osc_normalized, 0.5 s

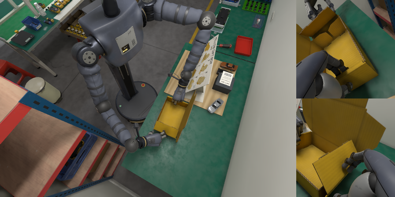R 537 -205 900, -17 47 -86, 77 62 19, 55, tips 15 12 124, 24 83 126, 7 81 125, -10 40 66, -21 39 59. L 463 63 847, 2 -5 -100, -35 93 -5, 3, tips 16 -39 122, 24 -57 125, 4 -57 124, -10 -43 56, -22 -42 51. Base. Camera 648 -332 1815, -32 26 -91, 72 70 -6

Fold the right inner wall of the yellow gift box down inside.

[-0.066, 0.209, 0.032, 0.049, -0.224, 0.220, -0.39, -0.002, -0.031, 0.000, 0.000, 0.048, -0.006, -0.007, 0.036, 0.000, 0.000, 0.000, 0.000, 0.000, 0.000, 0.000, 0.000, 0.000, 0.000, 0.000, 0.000, 0.000, 1.00, 0.000, 0.000, 0.000, 0.000, 0.000, 0.000, 0.000, 0.000, 0.000, 0.000, 0.000, 0.000, 0.000, 0.000, 0.000, 0.000, 0.000, 0.000]
